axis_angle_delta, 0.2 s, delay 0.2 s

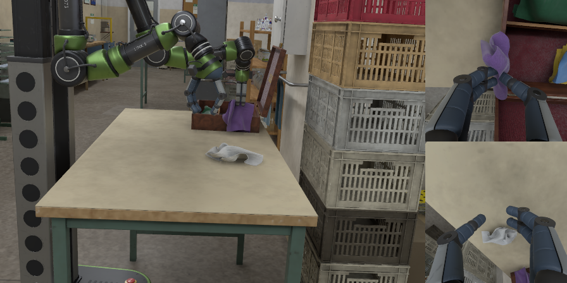R 460 -221 1055, 0 0 -100, -94 34 1, 36, tips 0 -27 145, 12 26 147, -12 26 147. L 543 402 979, 0 -1 -100, -4 100 -1, 0, tips 0 13 144, 12 -4 145, -12 -4 146. Base. Camera 593 -1505 1286, -8 97 -25, 99 9 5

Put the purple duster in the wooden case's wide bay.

right position: 0.0 0.0 0.0; thumb: 0.0 0.0 0.0; index: 0.0 0.0 0.0; middle: 0.0 0.0 0.0
left position: -0.2 5.0 -2.7; rotation: -0.99 -0.14 -0.02 3.6; thumb: 0.0 -0.9 -0.4; index: 0.0 0.7 -0.3; middle: 0.0 0.8 -0.4
base: 0.0 0.0 0.0
